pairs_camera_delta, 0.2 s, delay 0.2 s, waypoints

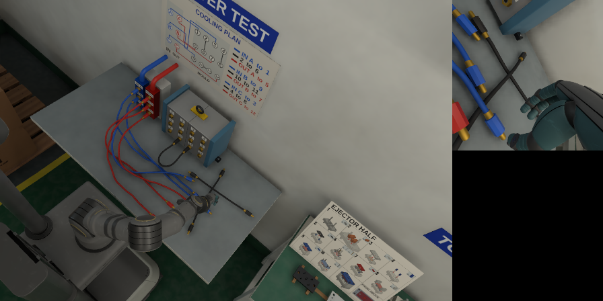R -71 243 1421, 3 61 80, 57 -66 48, 33, tips 13 17 104, 18 62 106, 3 62 105. Base. Camera 1392, 19 -50 -84

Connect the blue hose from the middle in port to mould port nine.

position x=+1 y=-7 z=-17 rotation rx=+0.0 ry=-0.6 rz=-0.3 grip=-4 thumb thumb_x=+0 thumb_y=+2 thumb_z=+0 index index_x=+0 index_y=-3 index_z=+0 middle middle_x=+0 middle_y=-1 middle_z=+0 | base forward=+0 left=+0 turn_left=+0.0
